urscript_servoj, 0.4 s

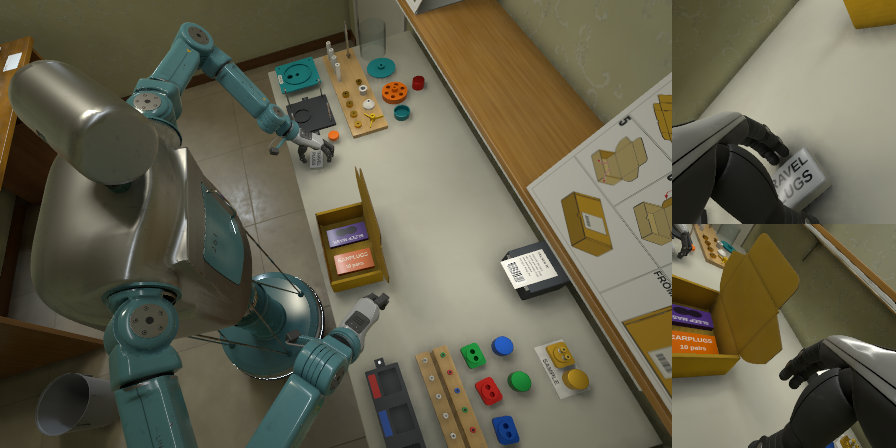R joints 51 81 -55 129 72 -42 10, 419 -259 202, 11 9 -99, 76 63 14, 72, tips 15 3 124, 21 90 126, 4 90 125. L joints 76 78 -119 116 10 -30 79, 386 354 15, 0 0 -100, -98 19 0, 70, tips 15 -4 124, 21 -89 126, 4 -90 125. Torso joints 340. Base. Camera 419 -429 993, -2 47 -88, 97 -20 -13
servoj([0.8887, 1.4195, -0.9596, 2.2587, 1.2589, -0.7331, 0.1715]) # right
rq_move(63) # right
set_thumb([0.015, 0.003, 0.124]) # right
set_index([0.021, 0.090, 0.126]) # right
set_middle([0.004, 0.090, 0.125]) # right
servoj([1.3310, 1.3643, -2.0700, 2.0234, 0.1807, -0.5162, 1.3737]) # left
rq_move(68) # left
set_thumb([0.015, -0.004, 0.124]) # left
set_index([0.021, -0.089, 0.126]) # left
set_middle([0.004, -0.090, 0.125]) # left
set_torso([0.340])
set_base([0.000, 0.000, 0.0000])

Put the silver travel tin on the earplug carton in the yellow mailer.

set_thumb([0.015, 0.003, 0.125]) # right
set_index([0.021, 0.089, 0.126]) # right
servoj([1.3284, 1.3637, -2.0688, 2.0250, 0.1769, -0.5193, 1.3770]) # left
rq_move(97) # left
set_thumb([0.015, -0.010, 0.124]) # left
set_index([0.021, -0.084, 0.126]) # left
set_middle([0.004, -0.084, 0.125]) # left
